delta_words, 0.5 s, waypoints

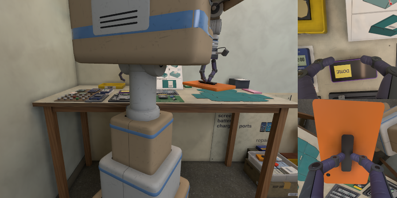R 288 90 741, 0 100 0, -87 0 -50, 10, tips 0 -13 144, 0 14 145. L -149 154 1136, 1 97 26, 100 0 -2, 53, tips 0 35 134, 0 -34 134. Base. Camera 1029, 0 25 97, 100 -1 0

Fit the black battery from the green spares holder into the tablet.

R right 1 tipaway 0 close 10t500536475i500451458 L right 142 near 145 tipnear 9 open 1t500500500i500500501
